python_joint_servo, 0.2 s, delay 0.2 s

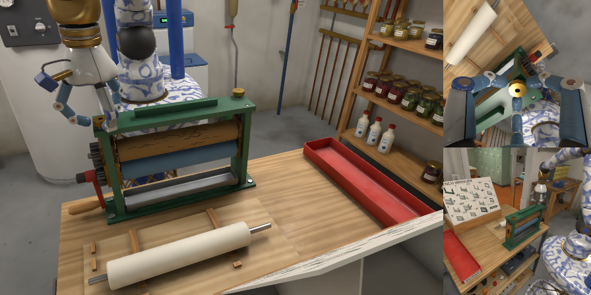R joints -4 14 -27 107 7 61 136, 444 -136 246, 0 0 -100, -95 -31 0, 35, tips 0 -26 132, 22 13 132, -22 13 133. Torso joints 585. Base. Camera 987 -124 519, -77 34 -54, 39 92 2
arm.servo_j([-0.064, 0.240, -0.468, 1.870, 0.126, 1.060, 2.369])
arm.gripper.move(0.035)
arm.move_thumb(0.000, -0.026, 0.132)
arm.move_index(0.022, 0.013, 0.132)
arm.move_middle(-0.022, 0.013, 0.133)
torso.move(0.585)
base.move(0.000, 0.000, 0.000)

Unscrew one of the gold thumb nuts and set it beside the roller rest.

arm.servo_j([-0.076, 0.241, -0.481, 1.868, 0.130, 1.062, 2.463])
arm.gripper.move(0.031)
arm.move_thumb(0.000, -0.023, 0.132)
arm.move_index(0.020, 0.012, 0.132)
arm.move_middle(-0.019, 0.011, 0.133)
base.move(0.000, 0.000, -0.001)
